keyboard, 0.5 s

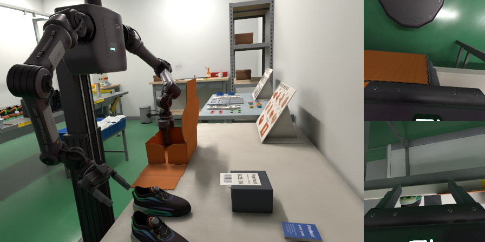R -254 434 765, 76 59 -27, 34 0 94, 100. L -102 397 1223, 1 100 0, 22 0 97, 9. Base. Camera 1224, -2 23 97, 100 7 0

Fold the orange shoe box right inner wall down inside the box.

R> d39 r60 s2 i6 q4 j1 L> x9
